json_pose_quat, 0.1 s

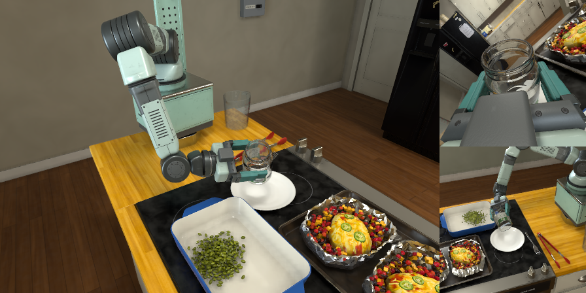R 517 -45 163, 42 90 -8, 79 -41 -45, 84. Camera 990 -536 611, -68 52 -52, 62 78 -2
{"arm": {"position": [0.517, -0.045, 0.163], "rotation": [0.487, -0.696, -0.239, -0.470], "gripper": 0.084}}

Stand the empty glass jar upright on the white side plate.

{"arm": {"position": [0.508, -0.023, 0.153], "rotation": [0.443, -0.688, -0.307, -0.486], "gripper": 0.073}}
